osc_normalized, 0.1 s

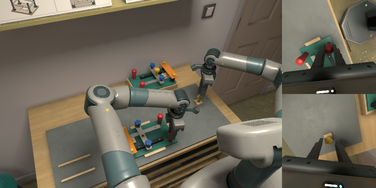R 626 -390 102, 0 0 -100, 87 -49 0, 47. L 459 -100 79, 0 0 -100, -96 28 0, 29. Base. Camera -33 321 1014, 62 -30 -72, -41 -91 3

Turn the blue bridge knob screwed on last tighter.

[0.000, 0.000, 0.000, 0.000, 0.000, 0.000, 0.26, 0.000, 0.000, 0.000, -0.003, 0.001, -0.331, 0.64, 0.000, 0.000, 0.000]
